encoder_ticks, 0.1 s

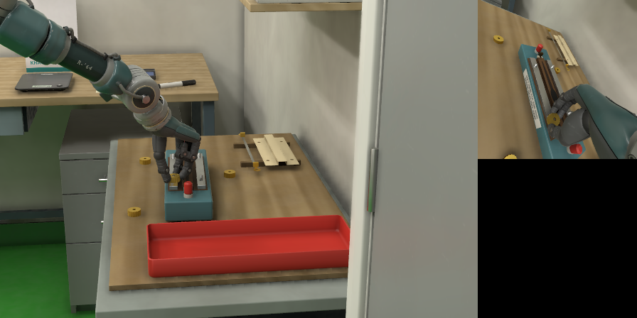R joints 68 77 -103 105 90 -22 -23, 449 -287 81, 0 -1 -100, 73 68 0, 17, tips 15 30 124, 24 61 125, 6 61 125, -10 43 56, -22 42 51. Torso joints 792. Base. Camera 414 -1785 623, 10 94 -32, 99 -11 0
2818,2929,874,3242,3070,1794,1787,17,15,30,124,24,61,125,6,61,125,-10,43,56,-22,42,51,792,0,0,2048

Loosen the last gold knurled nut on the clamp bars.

2776,2909,940,3184,3299,1706,1446,2,16,50,117,22,52,122,6,50,120,-10,43,56,-21,41,51,792,0,0,2048
